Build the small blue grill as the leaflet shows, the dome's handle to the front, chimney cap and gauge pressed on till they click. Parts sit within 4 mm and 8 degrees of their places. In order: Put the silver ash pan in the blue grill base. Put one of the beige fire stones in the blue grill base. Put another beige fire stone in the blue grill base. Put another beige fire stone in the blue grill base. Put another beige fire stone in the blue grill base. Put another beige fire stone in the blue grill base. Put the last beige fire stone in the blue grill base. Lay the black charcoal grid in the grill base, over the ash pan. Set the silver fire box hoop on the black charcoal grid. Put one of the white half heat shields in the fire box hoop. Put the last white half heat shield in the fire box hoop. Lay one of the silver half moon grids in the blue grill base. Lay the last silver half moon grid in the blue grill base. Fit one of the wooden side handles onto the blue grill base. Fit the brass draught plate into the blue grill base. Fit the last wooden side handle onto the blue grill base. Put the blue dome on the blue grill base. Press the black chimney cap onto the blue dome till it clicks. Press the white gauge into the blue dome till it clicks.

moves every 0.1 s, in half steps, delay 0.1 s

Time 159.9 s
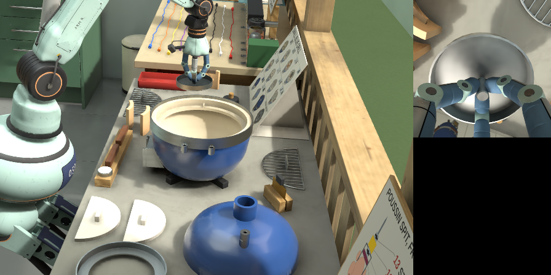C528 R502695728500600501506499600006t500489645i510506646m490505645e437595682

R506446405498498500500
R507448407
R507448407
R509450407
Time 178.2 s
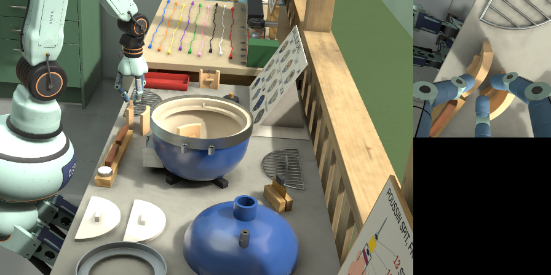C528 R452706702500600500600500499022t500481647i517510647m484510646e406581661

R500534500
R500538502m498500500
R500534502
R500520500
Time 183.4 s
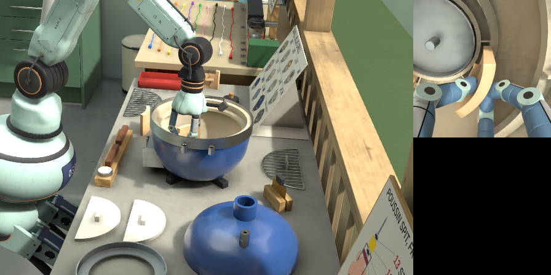C528 R498698615494599490446488417004t500486646i504508643m497508642e433591652

R498510502498504498500
R500510502
R500510502
R501508504
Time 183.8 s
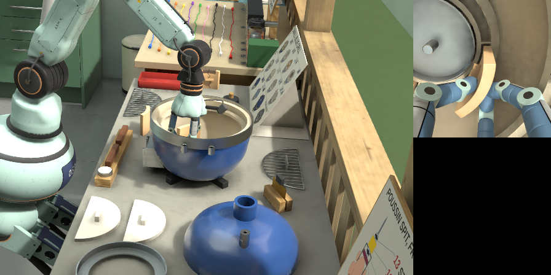C528 R497701616495599488444487418004t500486646i504508643m497508642e433591652

R501504504
R500504500
R500506498
R500508498
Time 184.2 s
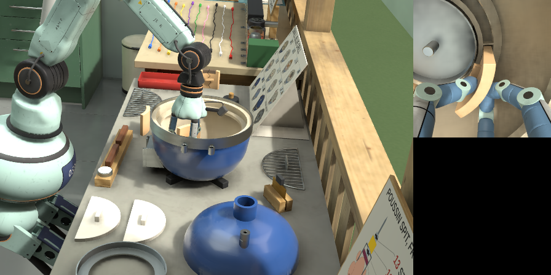C528 R498702616495599488444487418004t500486646i504508643m497508642e434591652

R500510500
R500508500
hold
hold
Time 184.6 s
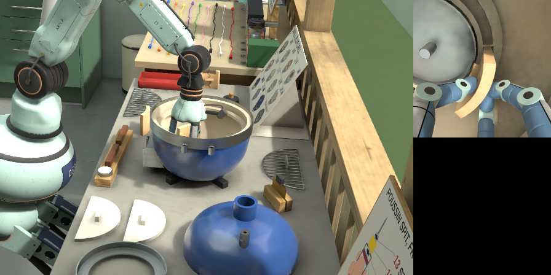C528 R498704616495599488444487418004t500486646i504508643m497508642e435592652

Rt500522487i478483481m520484482
Rt500507497i493495496m506495496
Rt500499500i501501500m499501500
Rt500497500i503502500m497502500
Rt500496500i503501500m497501500
hold
Rm499500500
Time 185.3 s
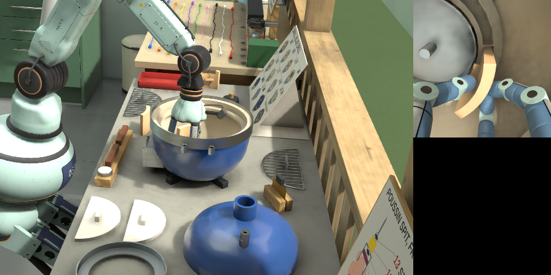C528 R498704616495599488444487418011t500482646i507510644m494510643e435592652

Ri505501501m495500502
R500500498498500502500i507500502m493501503
R497498496486500511500i507500502m492500503
R495494495476500515500
R497476496483500509500
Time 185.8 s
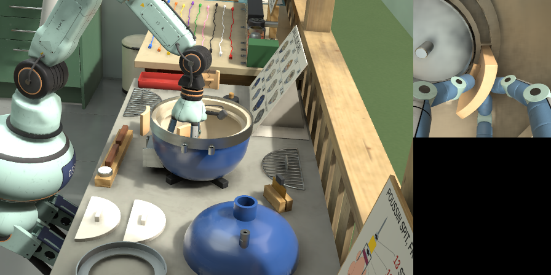C528 R497704615491598484444482419018t500481646i513510646m488510645e436593652

R498454498
R498432498
R499420504502498500500i501500500m499500500
R500412522504486501500t500499500
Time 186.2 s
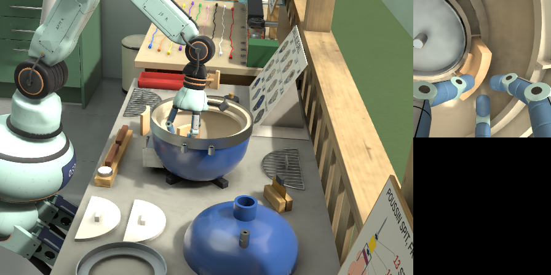C528 R497695614488596477445474420020t500481646i515510646m485510646e433591654

R500414543507474503500i501500500m498500500
R501434567509460504500i501500500
R501462581511448504500
R501486591513442502500
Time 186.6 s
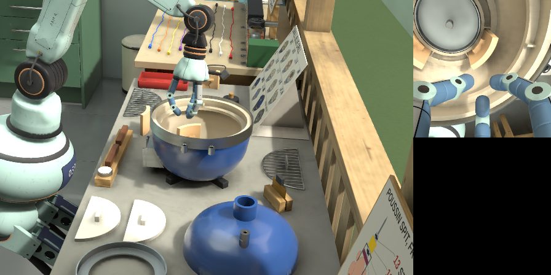C528 R497677624491597479462477410022t500480646i516510646m484510646e423586658

R500500598513440502500
R501504604513434502500
R502506607512432500500
R501508612510430498500
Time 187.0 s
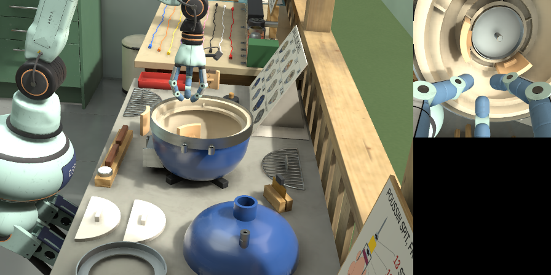C528 R497676645497599484507484401022t500480646i516510646m483510646e417584662

R500508610507430497500
R500508608507430497500
R501510604507434495500
R501520600505436495500
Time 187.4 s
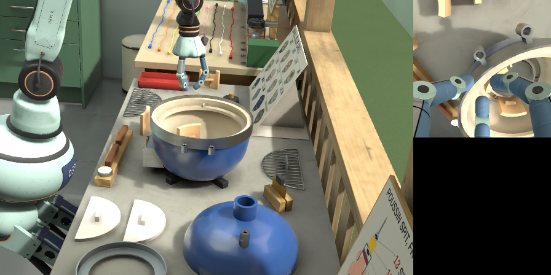C528 R498677669506599490556488418022t500480646i516510646m483510646e414583663

R502534595505440495500
R502552585503446493500
R501570571503454493500
R503588546501470496500
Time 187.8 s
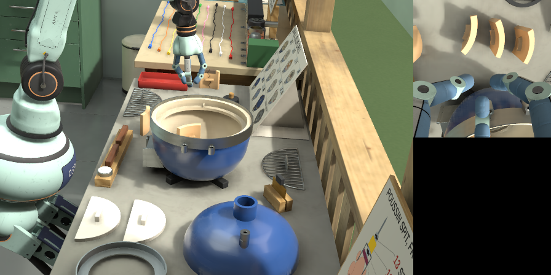C528 R499684690513599496586487450022t500480646i516510646m483510646e416584665

R502594522502486498500
R501576508
R500552500
R500528498
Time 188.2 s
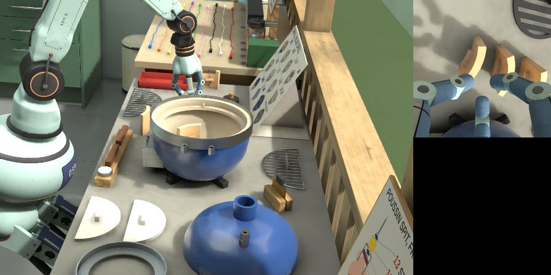C528 R499702697515599499592486463022t500480646i516510646m483510646e425587669

hold
R498502500
hold
R500504500t500499500i502501500m499501500
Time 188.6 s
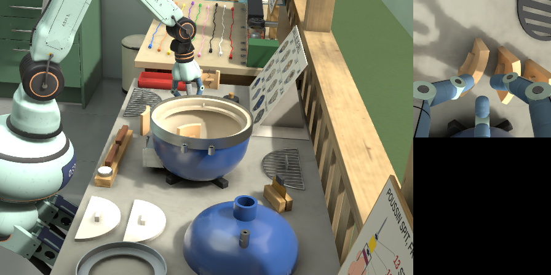C528 R499706696515599499592486463022t500480646i516510646m483510646e427588670

R500520502
R500536502
R498540502
R498534500500500498500
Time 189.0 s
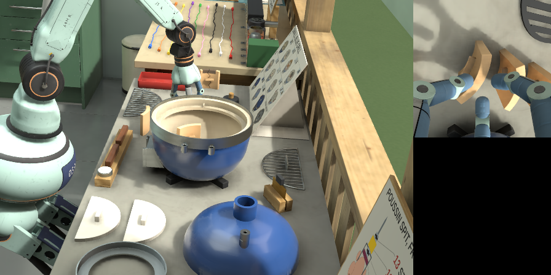C528 R499710697515599499592486463025t500480646i518511646m482511646e430589671

R498520500
hold
hold
hold
Rt500510500i491495500m508495500
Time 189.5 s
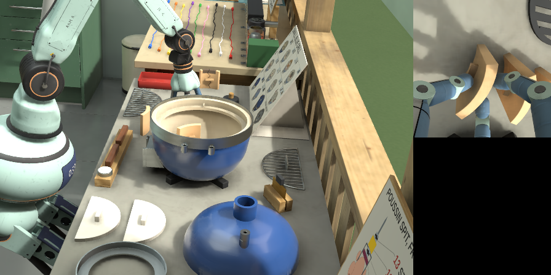C528 R498714697516599499592485463025t500479646i518511646m482511646e432590672

Rt500508496i489494495m510494495
Rt500504500i496498500m503498500
Rt500505498i495496498m504497498
Rt500519491i483488489m517489490
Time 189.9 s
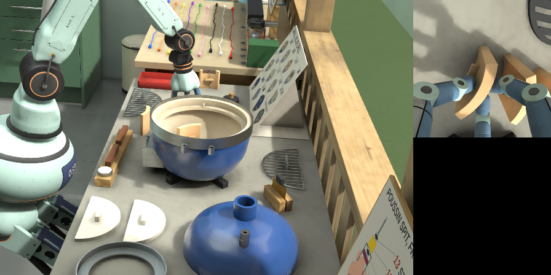C528 R498714697516599499592485463014t500484646i512508645m488508645e432590672

Rt500530481i470480474m530481475
Rt500532477i467478468m532479469
Rt500533476i473479473m526479473
Rt500533477i473479472m524480475
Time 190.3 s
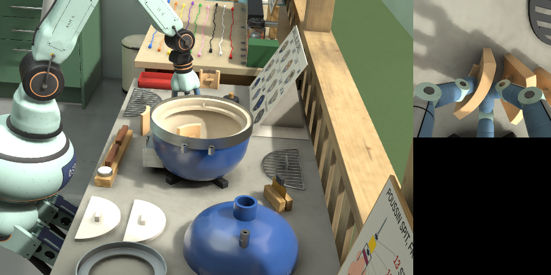C528 R498714697516599499592485463004t500486646i504507642m497507641e432590672

Rt500532478m525480474
Ri473479471
Rm525479473
hold
R500486500
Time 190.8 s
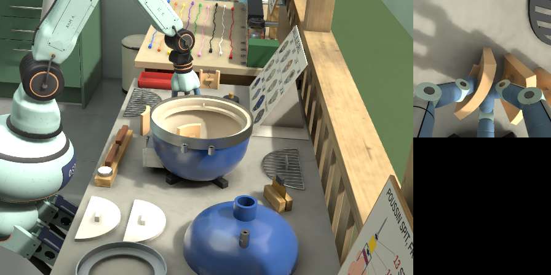C528 R498714697516599499592485463004t500486646i504507642m498508641e432590672

R500464500
R500436500
R498412500
R498396500
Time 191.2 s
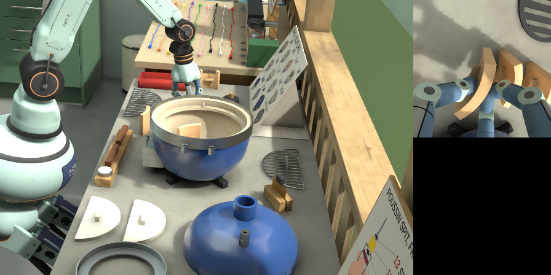C528 R499704697516599499592485463004t500486646i504507642m498508641e428588670

R500394500
R503394495500498502500
R506392489
R512402469500496500500
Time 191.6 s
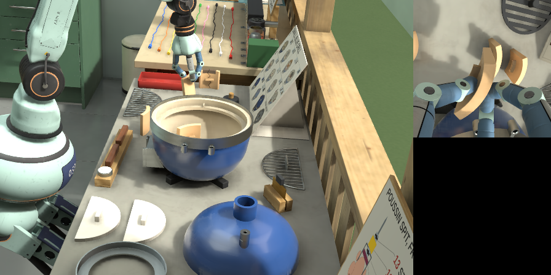C528 R499681696516599499592485464004t500486646i504507642m498508641e416584666

R522416447500492500500
R533438427500488502500
R542462413500488502500
R545482404498486500500
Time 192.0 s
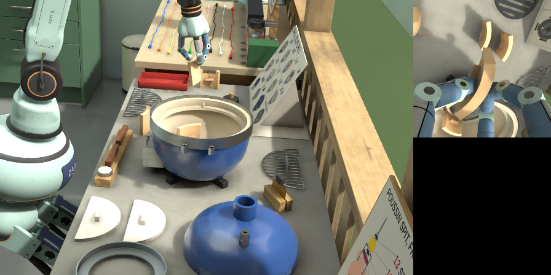C528 R504665683515599501594486470004t500486646i504507642m498508641e411582663

R543496404498486498500
R543500402498486500500
R546500400498486500500
R545504404498486498500
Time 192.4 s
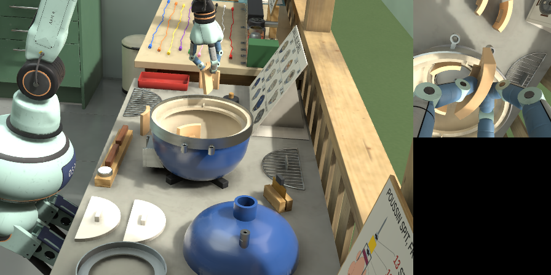C528 R514664662514599502597486480004t500486646i504507642m498508641e418584662

R543512404498486498500
R542526409498486500500
R540544411498488500500
R533564429500490498500
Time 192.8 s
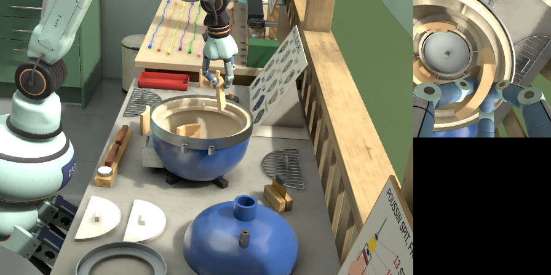C528 R523668641514599504599487491004t500486646i504507642m498508641e429588658

R524584447500492498500
R514596469
R506598489
R502584498
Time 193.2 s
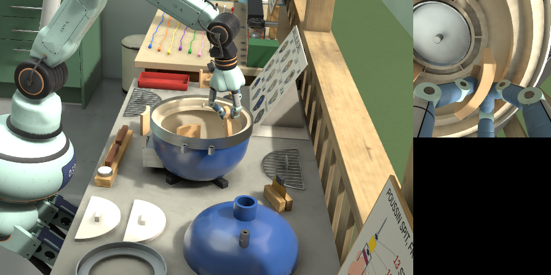C528 R527686631514599505599487495004t500486646i504507642m498508641e439594653

R498564500
R498538502
R500514502
hold
